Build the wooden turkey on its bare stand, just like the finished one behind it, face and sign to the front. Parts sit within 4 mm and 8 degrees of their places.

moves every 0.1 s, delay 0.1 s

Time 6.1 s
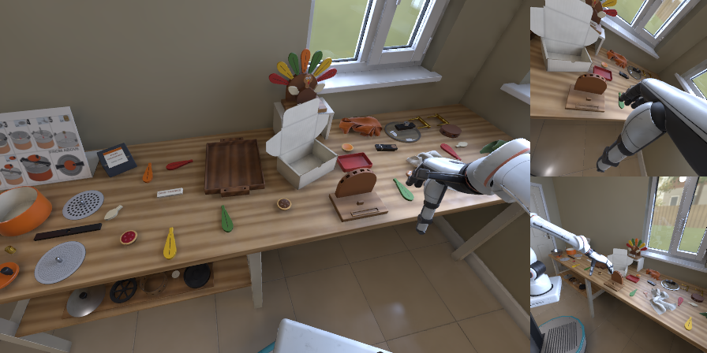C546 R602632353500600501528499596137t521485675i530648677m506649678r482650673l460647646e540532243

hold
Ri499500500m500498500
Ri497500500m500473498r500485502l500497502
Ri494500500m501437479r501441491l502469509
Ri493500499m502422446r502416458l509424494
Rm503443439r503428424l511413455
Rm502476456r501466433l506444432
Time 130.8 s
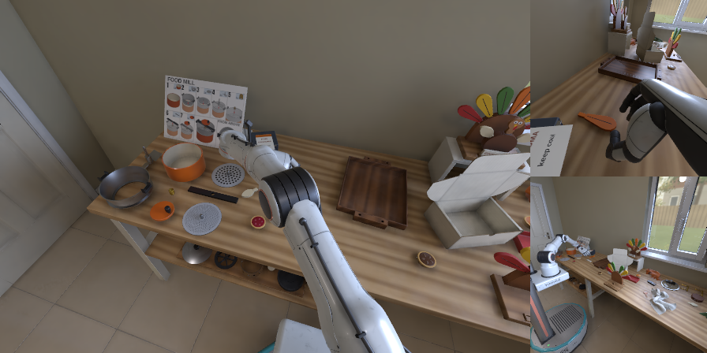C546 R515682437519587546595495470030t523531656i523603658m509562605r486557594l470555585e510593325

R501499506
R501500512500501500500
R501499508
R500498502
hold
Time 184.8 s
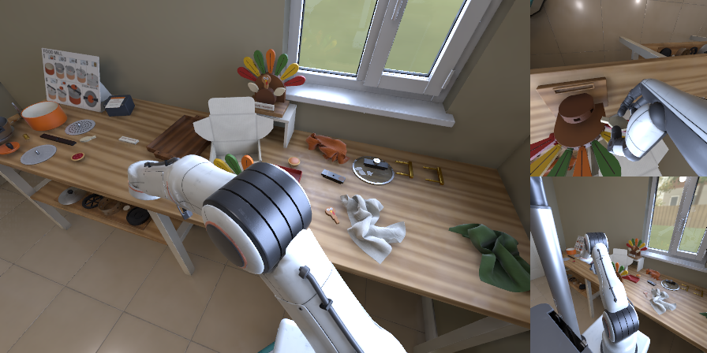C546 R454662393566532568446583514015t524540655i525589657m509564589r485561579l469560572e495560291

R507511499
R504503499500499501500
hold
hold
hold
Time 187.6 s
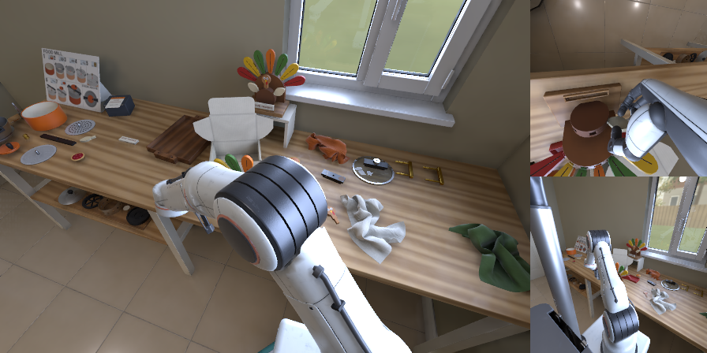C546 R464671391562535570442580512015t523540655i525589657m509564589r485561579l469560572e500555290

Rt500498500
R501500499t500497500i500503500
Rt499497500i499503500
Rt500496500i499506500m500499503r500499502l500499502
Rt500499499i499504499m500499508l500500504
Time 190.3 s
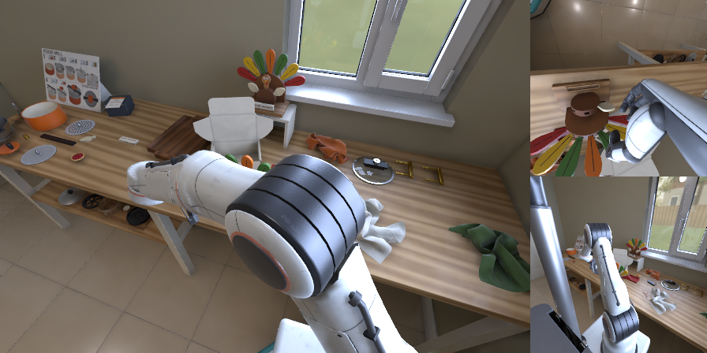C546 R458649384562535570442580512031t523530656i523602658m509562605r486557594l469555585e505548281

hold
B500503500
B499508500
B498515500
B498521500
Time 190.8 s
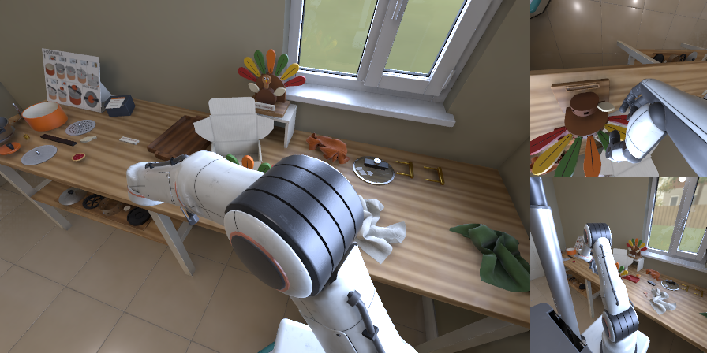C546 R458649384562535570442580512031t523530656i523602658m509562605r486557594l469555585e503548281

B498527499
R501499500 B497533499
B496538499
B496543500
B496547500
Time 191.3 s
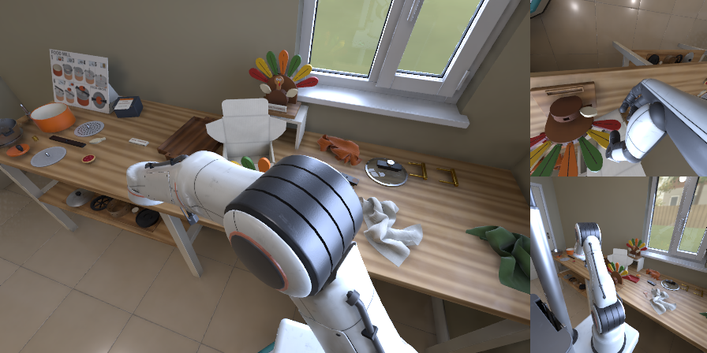C546 R458649384562535570442580512031t523530656i523602658m509562605r486557594l469555585e502548282

B495553499
B495557499
B495560499
B494563499
B493566499
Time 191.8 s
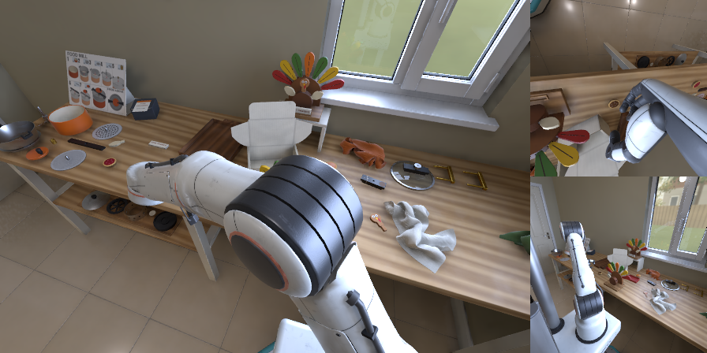C546 R458649384562535570442580512031t523530656i523602658m509562605r486557594l469555585e501548282

B493569499
B494571499
B494573499
B493573499
B493573499
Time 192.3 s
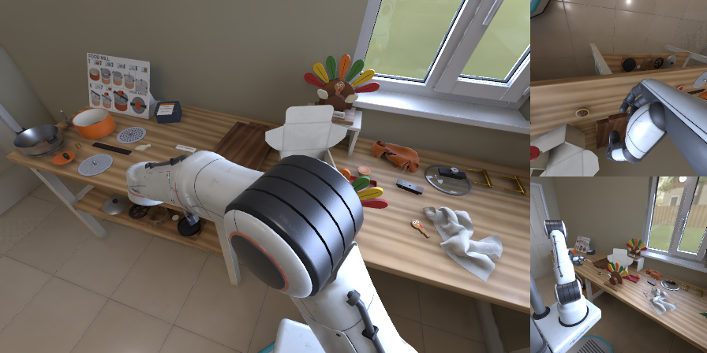C546 R458649384562535570442580512031t523530656i523602658m509562605r486557594l469555585e501548282

B493573498
B493573498
B493571499
B494569499
B494568499
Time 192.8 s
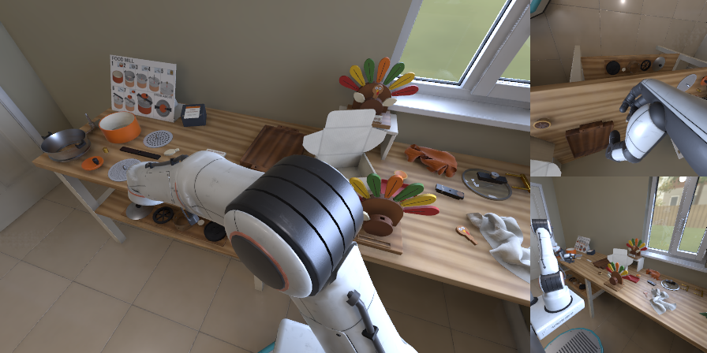C546 R458649384563535570442580512031t523530656i523602658m509562605r486557594l469555585e501548282

B494564499
B494561499
B495558499
B495554500
B495550500
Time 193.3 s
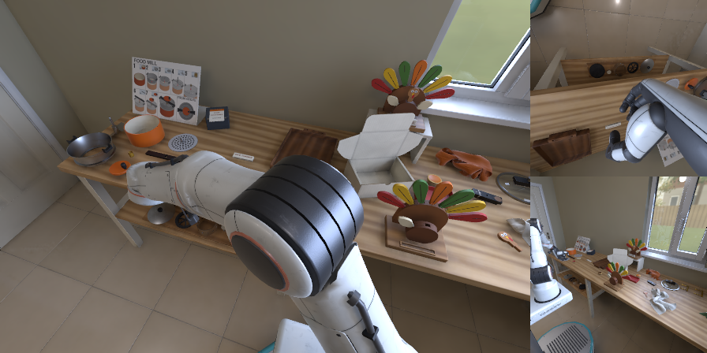C546 R459649384563535570442580512031t523530656i523602658m509562605r486557594l469555585e502548281

B496545499
B496540499
B497534499
B497529499
B498523500
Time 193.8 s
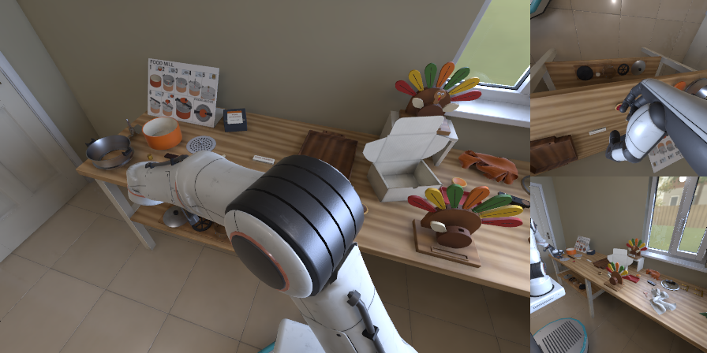C546 R459649384563535570442580512031t523530656i523602658m509562605r486557594l469555585e504548281

B498517500
B499511500
hold
hold
hold
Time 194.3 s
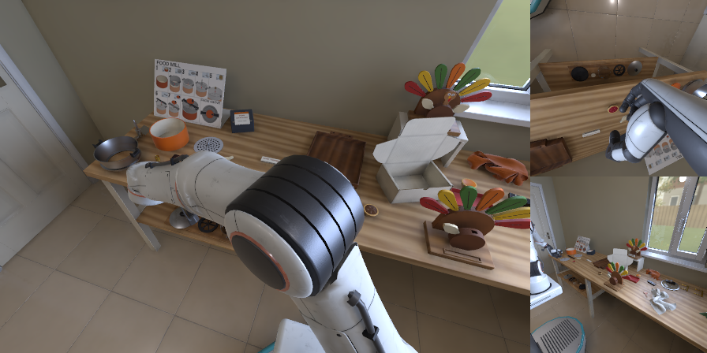C546 R459649384563535570442580512031t523530656i523602658m509562605r486557594l469555585e505548281

hold
hold
R500503508501503503500
R500506517501507507500
R499510526501509511500
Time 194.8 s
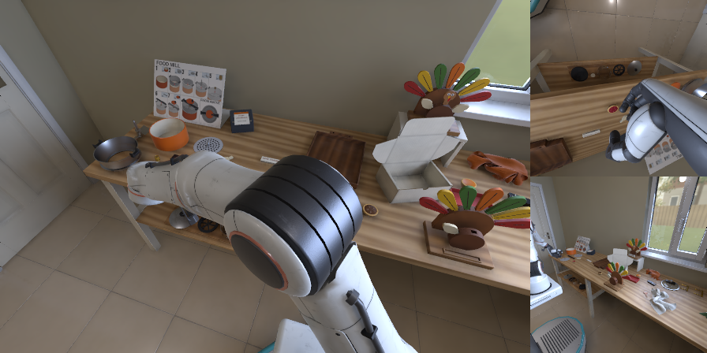C546 R458650386564536568440578515031t523530656i523602658m509562605r486557594l469555585e504550284

R499511531502511513500
R499513534503512514500
R499513534503511515500
R500513534503511515500
R500512535503511515500
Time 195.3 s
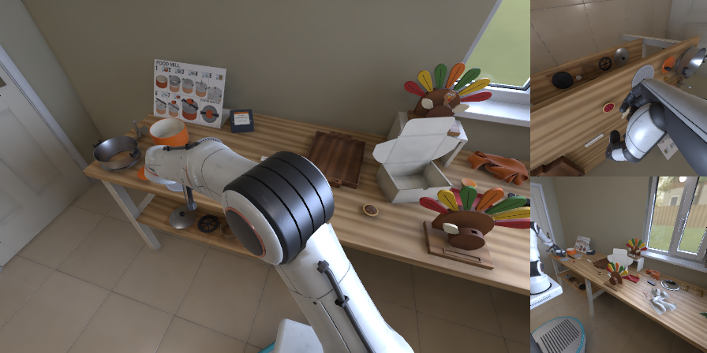C546 R457658403567550555428561532031t523530656i523602658m509562605r486557594l469555585e502558295

R500513535503511515500
R501513534504511515500
R501513533504511515500
R501512533504511516500
R502512534504511516500
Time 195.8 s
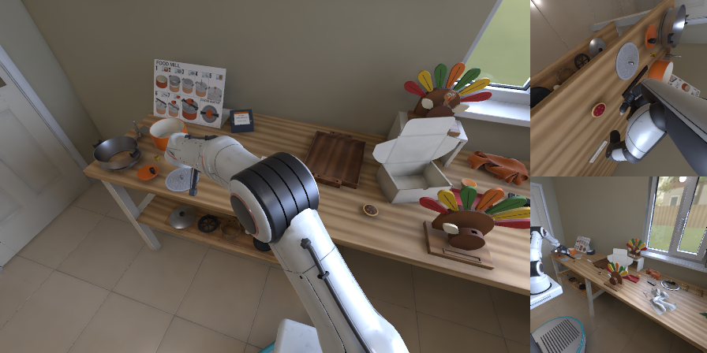C546 R457666421562566543424539551031t523530656i523602658m509562605r486557594l469555585e501568306

R503513534504511516500
R503513532504511515500
R503512532504510515500
R503512531504510516500
R504512531504511516500
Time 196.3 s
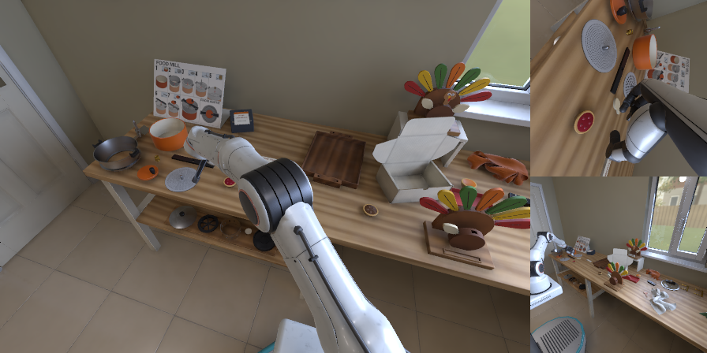C546 R457675439550580534429515569031t523530656i523602658m509562605r486557594l469555585e503581316

R504512530504510515500
R504511528504509515500
R505509523504508513500
R503506517503506510500
R501502508
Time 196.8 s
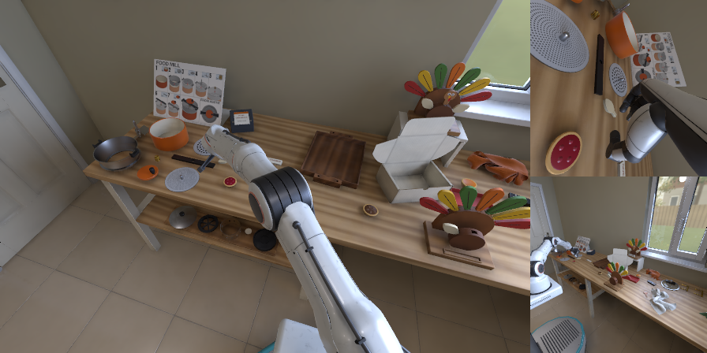C546 R458682453534589530442495581031t523530656i523602658m509562605r486557594l469555585e506592323

R501499502
hold
R501499499501500500500
hold
hold
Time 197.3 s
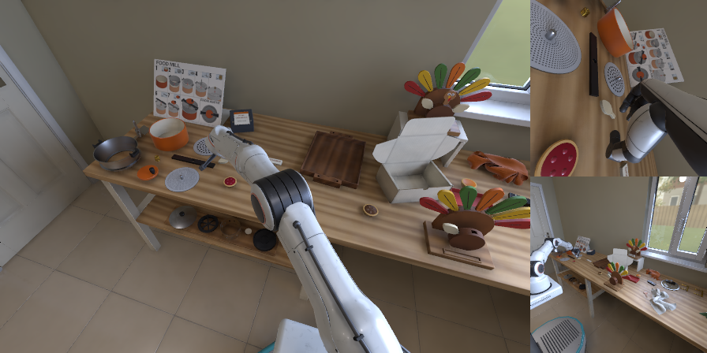C546 R458682455532590531443492582031t523530656i523602658m509562605r486557594l469555585e506593323

hold
hold
R500498498
R499498498
hold
hold
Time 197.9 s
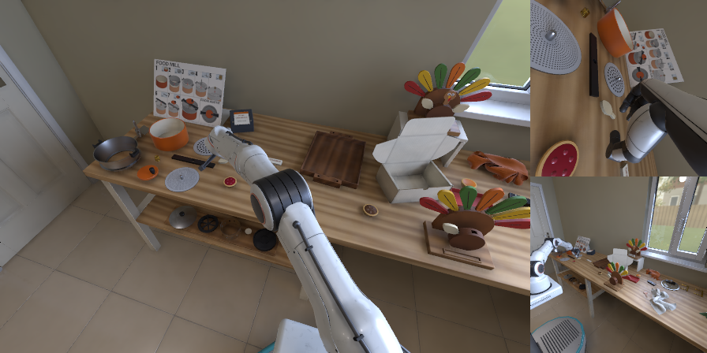C546 R458682455532590531443492582031t523530656i523602658m509562605r486557594l469555585e506593323

hold
R501488498
R500479498
R499474499
R499478498
R500486498
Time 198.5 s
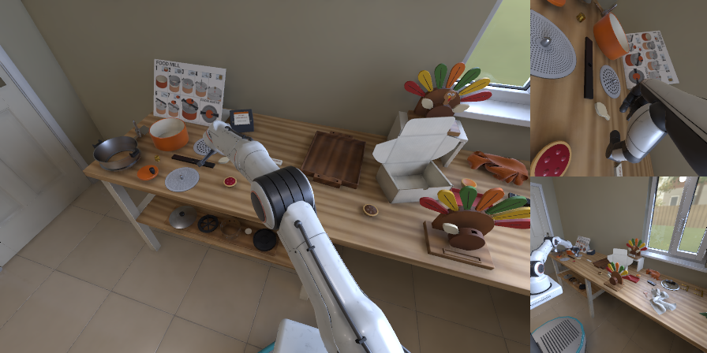C546 R458675455532590531443492582031t523530656i523602658m509562605r486557594l469555585e506589321

hold
R501499499
hold
hold
B504504496
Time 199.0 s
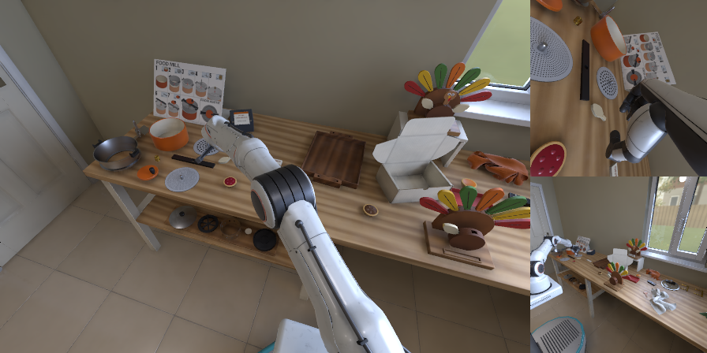C546 R457672454532590531443492582031t523530656i523602658m509562605r486557594l469555585e506588321

B510508491
B510508491
hold
hold
hold
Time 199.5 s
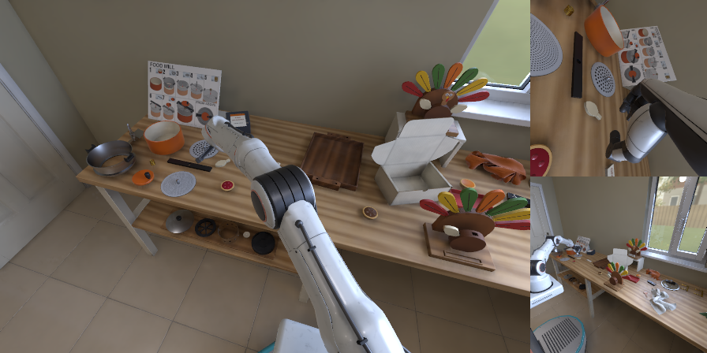C546 R458673454532590530443493582031t523530656i523602658m509562605r486557594l469555585e507588321

hold
hold
hold
hold
R496508501
